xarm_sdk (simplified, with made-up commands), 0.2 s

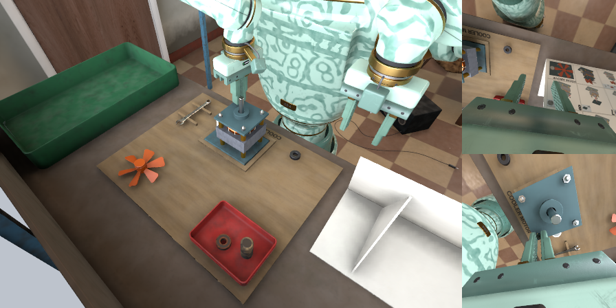R 361 -34 952, 0 0 -100, 99 -15 0, 9. L 352 260 1012, 0 0 -100, -1 100 0, 52. Base. Camera 777 320 1375, -47 -44 -76, -66 75 -3
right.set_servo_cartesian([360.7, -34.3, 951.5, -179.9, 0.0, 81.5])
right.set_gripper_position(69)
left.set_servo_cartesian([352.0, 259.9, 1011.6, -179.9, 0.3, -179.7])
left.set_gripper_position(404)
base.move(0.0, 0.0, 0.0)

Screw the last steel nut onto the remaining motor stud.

right.set_servo_cartesian([361.2, -34.2, 952.1, -180.2, -0.4, 52.1])
right.set_gripper_position(0)
left.set_servo_cartesian([352.2, 259.9, 1011.5, -179.9, 0.2, -179.7])
